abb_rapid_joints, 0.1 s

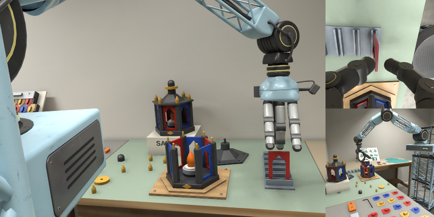R joints 10 62 -44 83 42 58 125, 651 -452 140, -12 2 -99, -98 15 12, 13, tips 0 -19 176, 30 119 162, 0 17 178, -30 124 157. Torso joints 677. Camera -205 -253 423, 97 13 -20, 12 -99 -8
MoveAbsJ [10.0,62.3,-43.5,83.4,41.8,58.2,125.3], vmax, fine, tool0;
g_MoveTo 13.1;
Set_thumb [0.0,-19.2,175.9];
Set_index [30.3,118.9,162.0];
Set_middle [0.0,17.2,178.4];
Set_ring [-30.3,124.5,156.8];
Set_torso [676.7];

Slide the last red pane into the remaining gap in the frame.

MoveAbsJ [10.1,63.0,-43.4,83.2,42.3,57.3,125.6], vmax, fine, tool0;
g_MoveTo 12.5;
Set_thumb [0.0,-19.1,176.0];
Set_index [30.3,124.5,156.4];
Set_middle [0.0,17.1,178.4];
Set_ring [-30.3,124.2,157.0];
